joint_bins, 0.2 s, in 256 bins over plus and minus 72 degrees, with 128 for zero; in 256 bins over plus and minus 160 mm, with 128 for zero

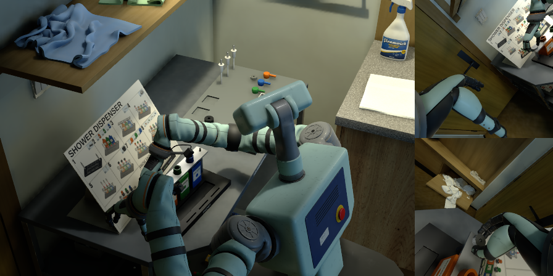R joints 83 18 -36 95 104 -107 33, 473 101 123, 0 0 -100, 17 99 0, 23, tips 13 21 104, 20 57 105, 5 57 105. L joints 130 131 -62 128 156 -120 72, 302 383 315, 0 0 -100, -100 0 0, 81, tips 13 10 103, 18 -89 104, 3 -90 105. Torso joints 158. Base. Camera -395 1083 1329, 44 -65 -61, -84 -55 -2

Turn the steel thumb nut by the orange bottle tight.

129 130 124 133 120 130 145 59 128 126 129 129 128 128 128 127 129 128 128 128 128 128 128 128 255 128 128 128 128 128 128 128 128 128 128 128 128 128
